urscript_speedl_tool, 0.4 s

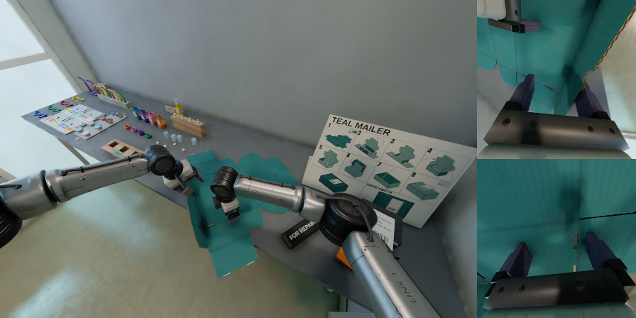R -41 578 282, 0 100 0, 44 0 -90, 94. L -180 514 352, 32 93 15, -83 35 -42, 70. Head 0 47. Camera 1353, 0 73 68, 100 0 0

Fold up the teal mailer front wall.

speedl(in_tool([0.000, 0.000, 0.000, 0.00, 0.00, 0.00]), a=5) # right
rq_move(0) # right
speedl(in_tool([-0.001, -0.086, 0.073, -0.01, 0.01, 0.00]), a=5) # left
rq_move(65) # left
set_head([0.00, 0.00])
